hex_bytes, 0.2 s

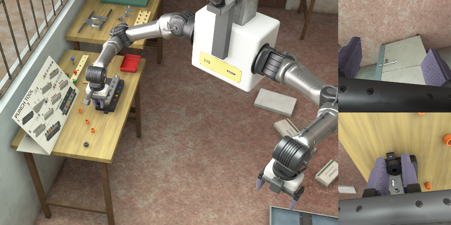R -297 1336 1425, 0 100 -1, -99 0 17, 22. L 332 991 694, 0 100 0, 78 0 -62, 94. Base. Camera 1428, 2 70 72, 100 -2 0

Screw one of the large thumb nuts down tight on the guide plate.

5ED7DD7B6800800800FFC800800800800800800000800800800
